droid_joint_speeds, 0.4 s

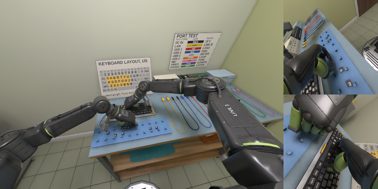R joints 91 25 -108 76 118 -46 -53, 534 -37 8, 10 -7 -99, 1 100 -7, 14, tips 17 26 107, 17 66 107, 7 43 74, -10 40 66, -21 39 59. L joints 67 30 -76 102 88 -63 -27, 406 -7 19, -1 0 -100, 5 100 0, 4, tips 18 -33 106, 18 -59 108, 7 -45 63, -10 -43 56, -22 -42 51. Torso joints 363. Base. Camera 104 -17 516, 75 -16 -64, -20 -98 0

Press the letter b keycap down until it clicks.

[0.07, 0.02, 0.02, 0.05, 0.00, -0.05, 0.06, 0.83, 0.000, 0.000, 0.000, 0.001, -0.003, -0.002, 0.000, 0.000, 0.000, 0.000, 0.000, 0.000, 0.000, 0.000, 0.000, -0.05, 0.44, 0.19, -0.05, 0.33, -0.15, -0.52, 1.00, 0.000, 0.000, 0.000, 0.000, 0.000, 0.000, 0.000, 0.000, 0.000, 0.000, 0.000, 0.000, 0.000, 0.000, 0.000, 0.000, 0.000, 0.000, 0.000]
